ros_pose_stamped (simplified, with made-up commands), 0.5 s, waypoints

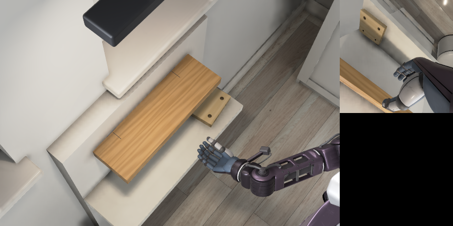R 448 -117 228, 98 0 20, 20 2 -98, 50, tips 13 8 105, 18 70 106, 4 71 105, -10 71 102, -23 73 92. Base. Camera 189 351 1569, 27 -32 -91, -76 -65 0
pose: {position: {x: 0.4480, y: -0.1167, z: 0.2281}, orientation: {x: -0.443, y: 0.454, z: -0.543, w: 0.550}}
gripper: {position: 0.0504}
thumb: {thumb_x: 0.0126, thumb_y: 0.0077, thumb_z: 0.1046}
index: {index_x: 0.0179, index_y: 0.0704, index_z: 0.1055}
middle: {middle_x: 0.0037, middle_y: 0.0710, middle_z: 0.1054}
ring: {ring_x: -0.0104, ring_y: 0.0710, ring_z: 0.1021}
little: {little_x: -0.0228, little_y: 0.0729, little_z: 0.0916}
base: {forward: 0.0000, left: 0.0000, turn_left: 0.000}

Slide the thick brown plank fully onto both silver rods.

pose: {position: {x: 0.4492, y: -0.1167, z: 0.2272}, orientation: {x: -0.437, y: 0.455, z: -0.543, w: 0.554}}
gripper: {position: 0.0503}
thumb: {thumb_x: 0.0127, thumb_y: 0.0076, thumb_z: 0.1045}
middle: {middle_x: 0.0037, middle_y: 0.0713, middle_z: 0.1054}
ring: {ring_x: -0.0105, ring_y: 0.0709, ring_z: 0.1022}
little: {little_x: -0.0230, little_y: 0.0729, little_z: 0.0916}
base: {forward: 0.0000, left: 0.0001, turn_left: 0.000}
